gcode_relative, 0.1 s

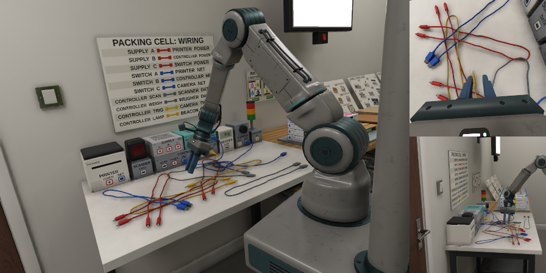R 569 41 67, 17 44 -88, 94 -34 1, 22. Base. Camera -139 569 415, 73 -64 -25, -68 -73 -10

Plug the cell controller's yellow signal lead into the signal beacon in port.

G91 G1 X-1.9 Y1.8 Z-5.9 A0.3 B-0.1 C1.0 S21.7
